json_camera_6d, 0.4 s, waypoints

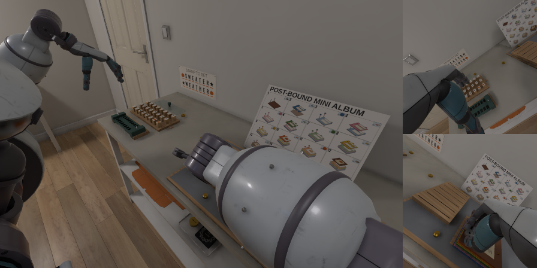R 84 172 604, 3 82 57, 65 -45 61, 13, tips 21 42 153, 34 76 154, 9 75 154. L -415 -221 841, 3 83 55, -76 38 -53, 119, tips 21 14 152, 30 -130 154, 6 -130 154. Base. Camera 1353, -3 -83 -55
{"right": {"position": [0.084, 0.172, 0.604], "rotation": [-0.759, -0.357, 0.545, 0.651, -0.450, 0.611], "gripper": 0.013, "thumb": [0.021, 0.042, 0.153], "index": [0.034, 0.076, 0.154], "middle": [0.009, 0.075, 0.154]}, "left": {"position": [-0.415, -0.221, 0.841], "rotation": [0.648, 0.407, -0.645, -0.762, 0.377, -0.528], "gripper": 0.119, "thumb": [0.021, 0.014, 0.152], "index": [0.030, -0.130, 0.154], "middle": [0.006, -0.130, 0.154]}, "base": [0.000, 0.000, 0.000]}

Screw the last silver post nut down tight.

{"right": {"position": [0.082, 0.170, 0.606], "rotation": [-0.004, -0.556, 0.831, 0.999, -0.044, -0.024], "gripper": 0.000, "thumb": [0.025, 0.062, 0.146], "index": [0.031, 0.065, 0.151], "middle": [0.008, 0.066, 0.151]}, "left": {"position": [-0.415, -0.220, 0.842], "rotation": [0.647, 0.406, -0.645, -0.762, 0.377, -0.527], "gripper": 0.119, "thumb": [0.021, 0.014, 0.152], "index": [0.030, -0.130, 0.154], "middle": [0.006, -0.130, 0.154]}, "base": [0.000, 0.000, 0.000]}
